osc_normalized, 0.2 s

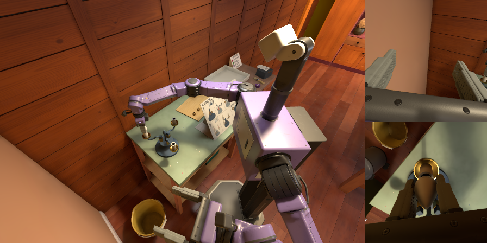R 658 -204 211, -1 0 -100, 15 -99 0, 34. L 433 363 546, 94 -34 -7, -35 -93 -13, 94. Base. Camera 380 496 1001, 3 -69 -72, -100 -1 -4

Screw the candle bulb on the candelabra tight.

[0.002, 0.000, -0.002, -0.021, 0.002, -0.665, 0.34, 0.000, 0.000, 0.000, 0.000, 0.000, 0.000, -1.00, 0.000, 0.000, 0.000]
